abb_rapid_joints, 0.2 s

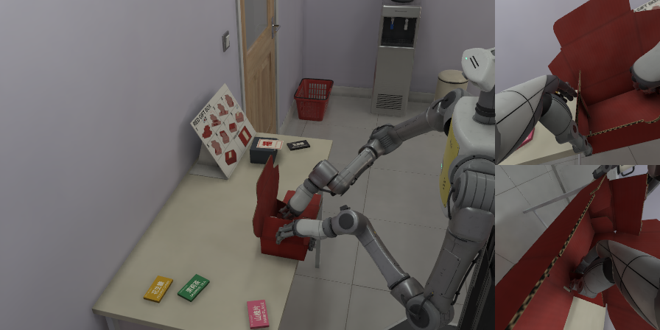R joints 34 37 -62 105 17 -51 -14, 638 -98 870, 57 -25 -78, 23 96 -14, 0, tips 17 40 134, 21 54 134, 7 52 134, -11 49 129. L joints 6 14 -39 117 -26 -67 59, 565 102 931, 40 -15 -91, -91 -16 -37, 100, tips 9 7 134, 23 -109 134, 6 -108 136, -11 -109 131. Torso joints 825. Base. Camera 328 1318 2064, 26 -79 -55, -96 -28 -5
T_ROB_R: MoveAbsJ [34.4,36.9,-62.3,104.5,16.5,-51.0,-14.1], vmax, fine, tool0;
T_ROB_R: g_MoveTo 0.0;
T_ROB_R: Set_thumb [16.8,40.0,134.2];
T_ROB_R: Set_index [21.4,54.1,133.8];
T_ROB_R: Set_middle [7.0,51.7,133.6];
T_ROB_R: Set_ring [-11.4,48.6,129.0];
T_ROB_L: MoveAbsJ [5.7,14.3,-39.4,116.8,-26.2,-66.9,59.2], vmax, fine, tool0;
T_ROB_L: g_MoveTo 99.8;
T_ROB_L: Set_thumb [9.1,7.4,133.6];
T_ROB_L: Set_index [22.6,-108.7,134.5];
T_ROB_L: Set_middle [6.3,-108.5,135.7];
T_ROB_L: Set_ring [-11.2,-109.2,131.4];
Set_torso [825.3];
Set_base [0.0,0.0,0.0];

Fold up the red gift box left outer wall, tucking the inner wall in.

T_ROB_R: MoveAbsJ [34.2,36.8,-62.7,103.6,17.1,-50.3,-14.4], vmax, fine, tool0;
T_ROB_R: Set_thumb [20.8,75.1,117.2];
T_ROB_R: Set_index [21.3,38.9,126.5];
T_ROB_R: Set_middle [5.3,45.6,130.3];
T_ROB_R: Set_ring [-11.4,47.9,128.7];
T_ROB_L: MoveAbsJ [11.2,14.2,-41.3,115.2,-21.8,-75.3,52.7], vmax, fine, tool0;
T_ROB_L: g_MoveTo 98.7;
T_ROB_L: Set_thumb [9.7,6.3,134.0];
T_ROB_L: Set_index [26.6,-108.7,135.5];
T_ROB_L: Set_middle [6.3,-108.6,135.7];
T_ROB_L: Set_ring [-11.2,-109.4,131.4];
Set_torso [824.5];
